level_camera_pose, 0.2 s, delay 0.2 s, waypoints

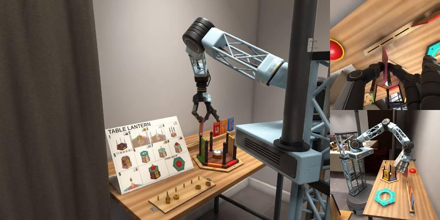R 231 378 1443, 2 100 -3, 99 -1 12, 0, tips 0 -13 175, 30 107 171, 0 10 178, -30 98 176. Base. Camera 1377, 0 21 98, 100 2 0
R558594611502600497599499512000t500500500i500500500m500500500r500500500 B500500500

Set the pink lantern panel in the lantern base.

R558587598500600500564500577000t500509496i500501499m500486493r500499500 B499500500
